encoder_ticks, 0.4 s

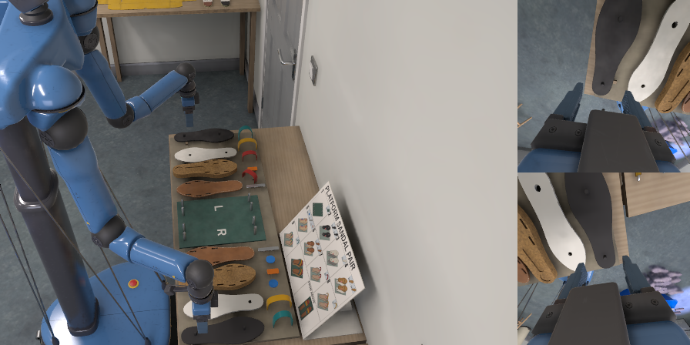R joints 38 5 97 0 -102 -35, 381 -453 125, 0 0 -100, -6 -100 0, 67. L joints 40 8 94 0 -101 -37, 387 476 127, 0 0 -100, 5 -100 0, 74. Torso joints 835. Base. Camera 378 -1263 1526, 13 70 -70, 99 -14 4
2482,2101,3152,2046,889,1651,67,2505,2133,3115,2047,895,1623,74,835,0,0,2048

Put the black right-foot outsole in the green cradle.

2483,2101,3153,2047,888,1651,67,2505,2133,3115,2047,895,1622,74,791,0,0,2048
